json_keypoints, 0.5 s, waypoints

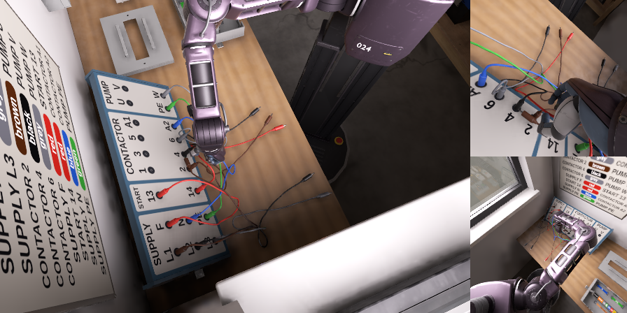R 484 -356 127, 31 -51 -80, -50 63 -59, 10, tips 14 23 90, 14 56 92, 5 36 62, -8 34 55, -18 33 50. Base. Camera 750 -200 958, -33 -7 -94, -32 95 4
{"arm": {"points": [446.7, -294.6, 223.6, 491.5, -365.3, 136.2, 476.4, -346.1, 118.2], "thumb": [14.2, 23.3, 90.2], "index": [14.4, 56.0, 91.7], "middle": [5.2, 36.2, 62.4], "ring": [-8.4, 33.5, 55.1], "little": [-17.7, 33.0, 50.4]}, "base": [0.0, 0.0, 0.000]}

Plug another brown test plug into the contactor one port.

{"arm": {"points": [456.3, -284.2, 214.2, 507.8, -357.2, 132.7, 499.6, -335.3, 113.5], "thumb": [14.7, 23.6, 90.9], "index": [14.6, 56.3, 91.7], "middle": [5.1, 36.1, 62.3], "ring": [-8.4, 33.5, 55.0], "little": [-17.3, 33.1, 50.7]}}
